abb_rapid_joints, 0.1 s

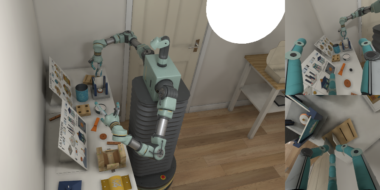R joints 72 83 -77 105 -128 101 -107, 397 -511 170, 6 -4 -100, 13 -99 5, 22, tips 0 -19 146, 16 9 147, -17 10 147. L joints 25 44 4 110 -83 89 -149, 440 203 368, 17 -98 -7, -96 -18 22, 142, tips 0 82 147, 71 -41 147, -71 -41 147. Torso joints 458. Base. Camera 625 1348 1491, -26 -72 -65, -96 27 9
T_ROB_R: MoveAbsJ [72.1,83.0,-76.6,104.8,-127.9,101.2,-107.0], vmax, fine, tool0;
T_ROB_R: g_MoveTo 22.0;
T_ROB_R: Set_thumb [0.0,-19.2,146.3];
T_ROB_R: Set_index [16.3,9.0,146.5];
T_ROB_R: Set_middle [-16.6,9.6,146.9];
T_ROB_L: MoveAbsJ [24.8,43.7,3.7,110.2,-83.1,88.6,-148.8], vmax, fine, tool0;
T_ROB_L: g_MoveTo 142.1;
T_ROB_L: Set_thumb [0.0,82.0,146.6];
T_ROB_L: Set_index [71.1,-41.0,146.5];
T_ROB_L: Set_middle [-71.1,-41.0,146.5];
Set_torso [457.6];
Set_base [0.0,0.0,0.0];

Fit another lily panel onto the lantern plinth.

T_ROB_R: MoveAbsJ [70.6,81.8,-77.7,95.3,-124.5,99.9,-117.2], vmax, fine, tool0;
T_ROB_R: Set_thumb [0.0,-19.3,146.3];
T_ROB_R: Set_index [16.5,9.0,146.5];
T_ROB_R: Set_middle [-16.7,9.6,146.8];
T_ROB_L: MoveAbsJ [24.8,43.7,3.7,110.2,-83.1,88.6,-148.9], vmax, fine, tool0;
